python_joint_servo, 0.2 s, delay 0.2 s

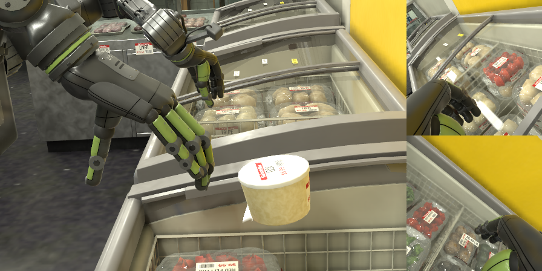R joints 95 75 -61 99 -98 90 -157, 471 -412 511, 0 0 -100, 100 0 0, 96, tips 15 -12 123, 21 106 124, 4 106 125, -13 107 122, -28 104 102. L joints 113 45 -111 112 65 -105 135, 499 286 389, 19 7 -98, -32 -94 -13, 31, tips 15 -23 124, 21 -70 125, 4 -69 125, -13 -71 122, -28 -72 109. Torso joints 352. Camera 587 -985 758, -9 94 -34, 100 7 -7
right.servo_j([1.666, 1.304, -1.067, 1.733, -1.714, 1.562, -2.746])
right.gripper.move(0.096)
right.move_thumb(0.015, -0.012, 0.123)
right.move_index(0.021, 0.106, 0.124)
right.move_middle(0.004, 0.106, 0.125)
right.move_ring(-0.013, 0.107, 0.122)
right.move_little(-0.028, 0.104, 0.102)
left.servo_j([1.969, 0.782, -1.938, 1.950, 1.142, -1.838, 2.349])
left.gripper.move(0.031)
left.move_thumb(0.015, -0.023, 0.124)
left.move_index(0.021, -0.070, 0.125)
left.move_middle(0.004, -0.069, 0.125)
left.move_ring(-0.013, -0.071, 0.122)
left.move_little(-0.028, -0.072, 0.109)
torso.move(0.352)

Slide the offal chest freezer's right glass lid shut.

right.servo_j([1.666, 1.302, -1.068, 1.731, -1.715, 1.562, -2.747])
left.servo_j([2.098, 0.801, -1.998, 1.990, 1.225, -1.836, 2.336])
left.move_thumb(0.015, -0.024, 0.124)
left.move_index(0.021, -0.071, 0.125)
